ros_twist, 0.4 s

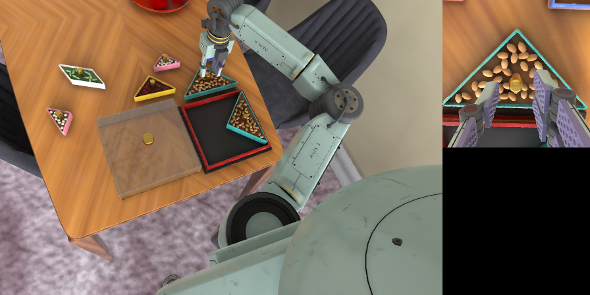R 748 -116 818, 0 0 -100, 12 -99 0, 35. Base. Camera 236 164 1544, 30 -29 -91, -31 -93 19

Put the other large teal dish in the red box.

twist: {linear: {x: -0.003, y: 0.001, z: -0.057}, angular: {x: 0.00, y: 0.00, z: 0.00}}
gripper: {position: 0.000}
cmd_vel: {linear: {x: 0.000, y: 0.000}, angular: {z: 0.000}}
